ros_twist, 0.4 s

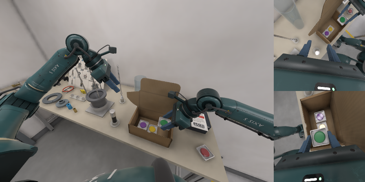R 395 -56 129, 8 50 -86, 99 -16 0, 54. L 444 189 270, 19 -46 -87, -93 -38 0, 53. Base. Head 13 37. Camera 114 19 512, 78 17 -60, 22 -98 0

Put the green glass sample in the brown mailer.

right_twist: {linear: {x: 0.056, y: 0.193, z: -0.010}, angular: {x: 0.01, y: 0.00, z: 0.01}}
right_gripper: {position: 0.049}
left_twist: {linear: {x: 0.000, y: 0.000, z: 0.000}, angular: {x: 0.00, y: 0.00, z: 0.00}}
left_gripper: {position: 0.053}
cmd_vel: {linear: {x: 0.000, y: 0.000}, angular: {z: 0.000}}
head: {pan: 0.00, tilt: 0.00}
